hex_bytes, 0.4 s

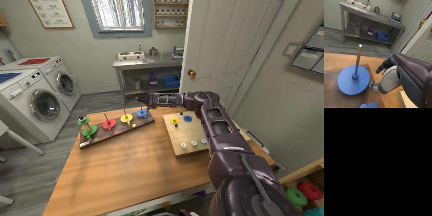R -91 480 565, -32 94 11, 30 0 95, 15, tips 13 20 104, 13 59 106, 6 36 62, -9 34 55, -18 34 49. Base. Head -32 39. Camera 550, 0 64 77, 100 0 0

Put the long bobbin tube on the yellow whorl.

4329B45CC7D38028A7BB97FF7E38008008178008008008008017F28108007F2802800800800800800
